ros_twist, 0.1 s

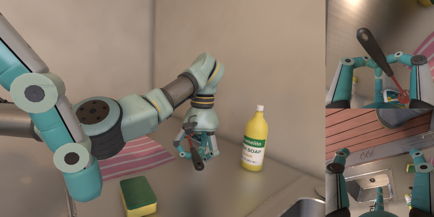R 452 17 248, 0 0 -100, 0 100 0, 142, tips 0 -82 147, 71 41 147, -71 41 147. L 591 446 59, 0 0 -100, -98 -21 0, 15, tips 0 23 133, 8 -8 128, -8 -8 129. Camera 582 -19 308, -19 95 -23, 98 20 3

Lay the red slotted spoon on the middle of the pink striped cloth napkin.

right_twist: {linear: {x: 0.000, y: 0.000, z: 0.000}, angular: {x: 0.00, y: 0.00, z: 0.00}}
right_gripper: {position: 0.142}
right_thumb: {thumb_x: 0.000, thumb_y: 0.000, thumb_z: 0.000}
right_index: {index_x: 0.000, index_y: 0.000, index_z: 0.000}
right_middle: {middle_x: 0.000, middle_y: 0.000, middle_z: 0.000}
left_twist: {linear: {x: 0.000, y: 0.000, z: 0.000}, angular: {x: 0.00, y: 0.00, z: 0.00}}
left_gripper: {position: 0.000}
left_thumb: {thumb_x: 0.000, thumb_y: 0.000, thumb_z: 0.000}
left_index: {index_x: 0.000, index_y: 0.000, index_z: 0.000}
left_middle: {middle_x: 0.000, middle_y: 0.000, middle_z: 0.000}
